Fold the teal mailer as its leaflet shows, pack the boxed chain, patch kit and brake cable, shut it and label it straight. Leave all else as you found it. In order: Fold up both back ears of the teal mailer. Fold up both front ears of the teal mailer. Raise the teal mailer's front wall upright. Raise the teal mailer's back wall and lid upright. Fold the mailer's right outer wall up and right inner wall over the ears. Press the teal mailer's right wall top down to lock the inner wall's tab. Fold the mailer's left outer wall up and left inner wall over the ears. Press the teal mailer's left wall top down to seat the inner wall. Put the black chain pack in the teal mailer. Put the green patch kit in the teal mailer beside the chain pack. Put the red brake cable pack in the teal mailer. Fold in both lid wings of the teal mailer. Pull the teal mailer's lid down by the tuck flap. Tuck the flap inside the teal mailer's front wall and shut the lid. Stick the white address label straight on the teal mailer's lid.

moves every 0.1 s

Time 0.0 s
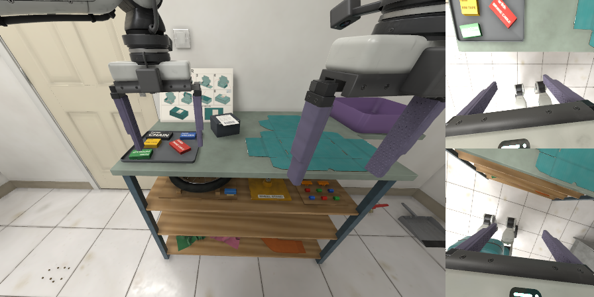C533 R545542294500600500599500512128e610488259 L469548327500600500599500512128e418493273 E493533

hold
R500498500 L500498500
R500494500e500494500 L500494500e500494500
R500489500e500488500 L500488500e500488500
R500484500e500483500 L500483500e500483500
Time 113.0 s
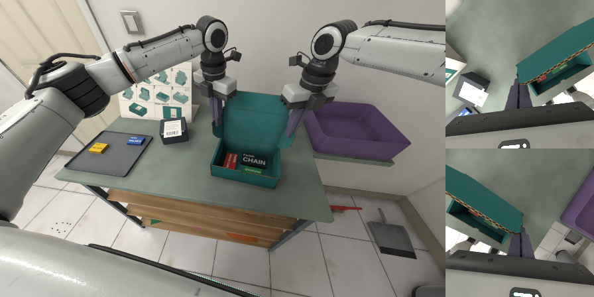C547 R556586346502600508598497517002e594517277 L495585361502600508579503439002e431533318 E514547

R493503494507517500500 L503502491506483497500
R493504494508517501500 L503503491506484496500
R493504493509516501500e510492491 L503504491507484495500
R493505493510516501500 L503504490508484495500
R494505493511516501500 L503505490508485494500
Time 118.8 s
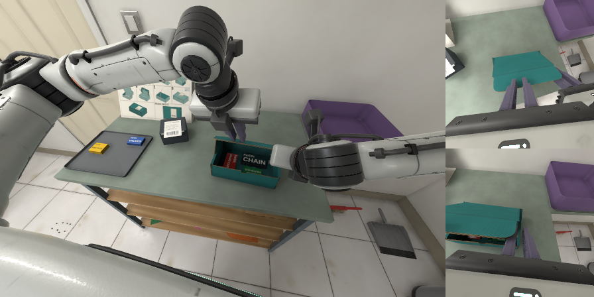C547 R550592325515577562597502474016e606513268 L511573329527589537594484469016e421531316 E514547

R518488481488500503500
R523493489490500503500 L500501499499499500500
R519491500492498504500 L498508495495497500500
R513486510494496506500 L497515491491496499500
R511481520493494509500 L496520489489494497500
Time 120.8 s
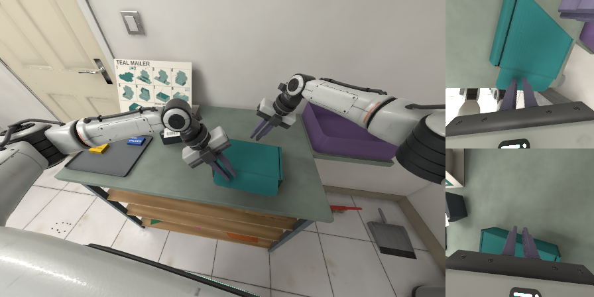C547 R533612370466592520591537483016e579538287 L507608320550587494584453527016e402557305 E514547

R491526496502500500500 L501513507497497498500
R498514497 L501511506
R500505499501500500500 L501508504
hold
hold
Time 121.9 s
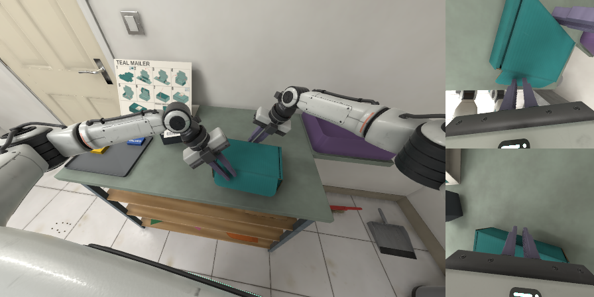C547 R531617369467592522591537483016e581541286 L508610321551586493583453530016e401558305 E514547

hold
R500501501499500500540 L501496499499500499540
R500501501499500500540 L503486496498499498540
R500500501500500500540 L505473492497499497540
R500499500501500500540 L508464487496499496540
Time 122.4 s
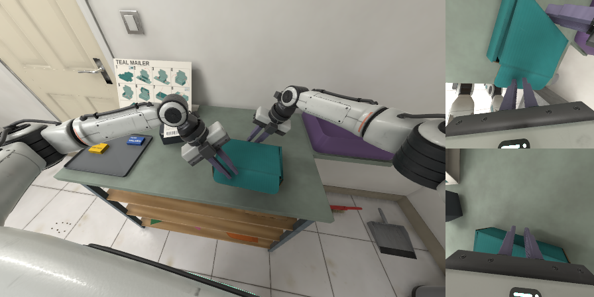C547 R531617369466592521591537483035e580541286 L509602318554583491581451533022e401557304 E514547

R501500500501500500540 L516465483495498496540
R501501500500500500534 L525473482494498496540
R500501500 L524489486494498496540
L517503492496499495540
L508512497498500496540
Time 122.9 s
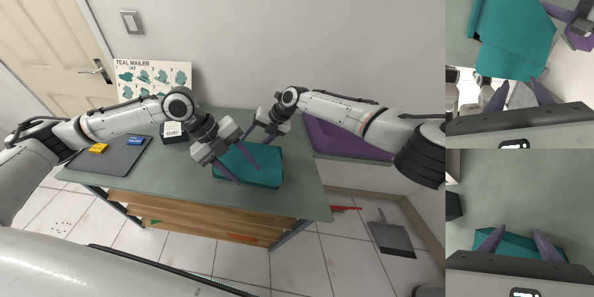C547 R531617369466592522591537483080e581541286 L519595311561578485576449540070e406557307 E514547

L501515500499500497540
L500510501500500498540
L500503500500500500529
hold
L500500500
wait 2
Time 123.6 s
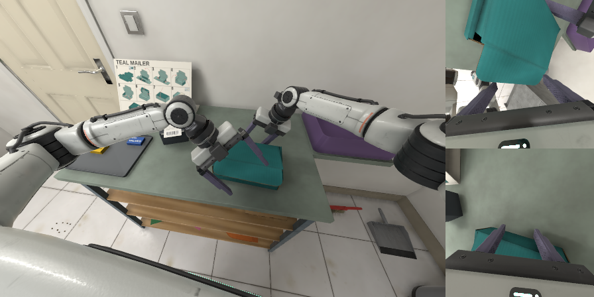C547 R531617369466592522591537483080e581541286 L519598311562577485575448541128e405559306 E514547

hold
hold
R500500499
hold
R500499500
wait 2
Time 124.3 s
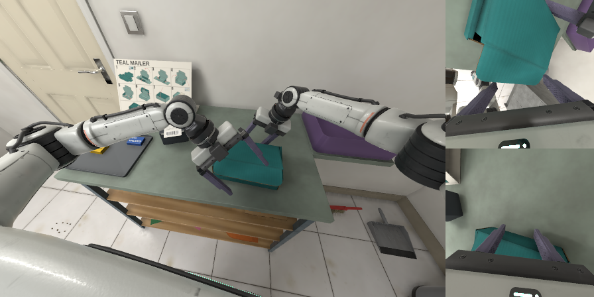C547 R531617369466592522591537483080e581540286 L519598311562577485575448541128e405559306 E514547

hold
R501500496 L503500501
R503500493 L506500502
R505500493 L507500503500499500500
R504501494 L507500505
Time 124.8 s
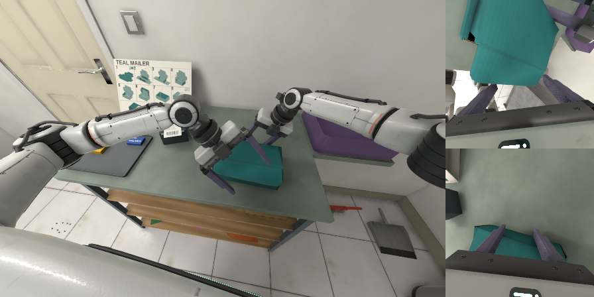C547 R532617366466592522591537483080e584540285 L522598312562577485575448541128e407560307 E514547

R502501496 L506500510e506497504
L505500516e507496505
L505500522
L507500525501500501500
R498501498499499500500 L508500528502500502500
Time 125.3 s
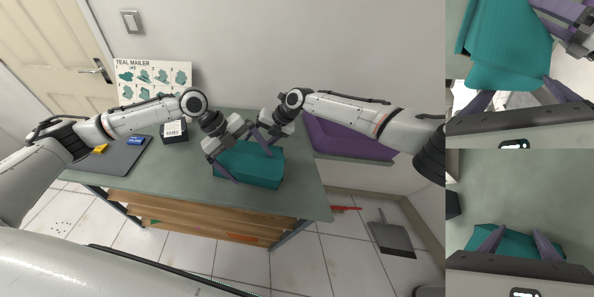C547 R534617366467592522591537483079e586539284 L525598322561578485576450542128e412558310 E514547

L508501528502500503500
L508503529503500504500
L508506527503501506500
L506511518503502512500
L505510506504502517500
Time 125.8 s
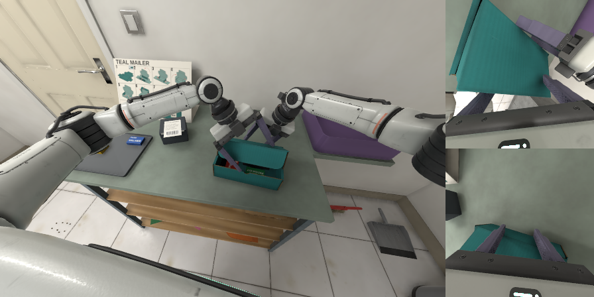C547 R534617366467592522591537482080e586539284 L529599333553584488580456541128e422555314 E514547

L504509499505502519500
L503511497504502519500
L502511496504501518500
R499499500 L501511494504501518500
R501491505 L500510493504501517500
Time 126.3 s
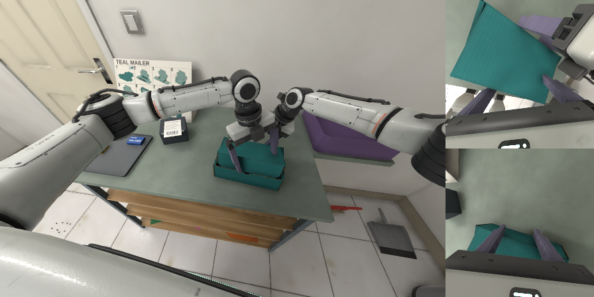C547 R533616366467592521591537483080e585539284 L530604331524597495590480538128e440547318 E514547

R502481510500499500500 L500510493504501516500e531488500
R501466508 L499512492503501514500e528490499
R501455503 L499512493503501512500
R500459499e502476498 L499512495502501509500
R500470499 L499511497501501507500
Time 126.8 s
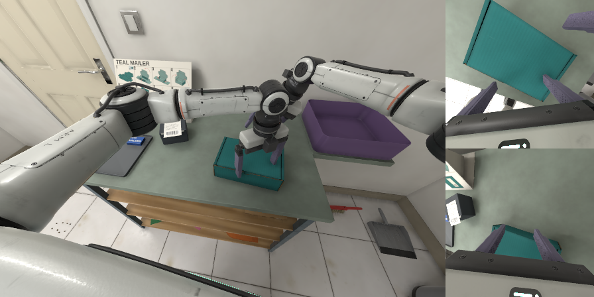C547 R534597369467592521592537484080e584530285 L530609328502600500593498537128e453543317 E514547

R500484500
hold
hold
hold
hold
R502499499500500500460 L496492499499500501460
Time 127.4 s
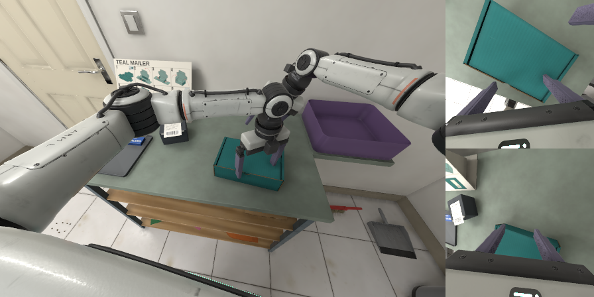C547 R534594369467592521591537484080e584528285 L530610328501600501593499537128e455543317 E514547

R504498497500500500460 L491479501499501502460
R506497495500500499460 L480466506501505504460
R506497494 L469462510503510507500
R508496493500500499460 L460475515506517511500
R511495492500500498460 L456492518507522515460e485483501
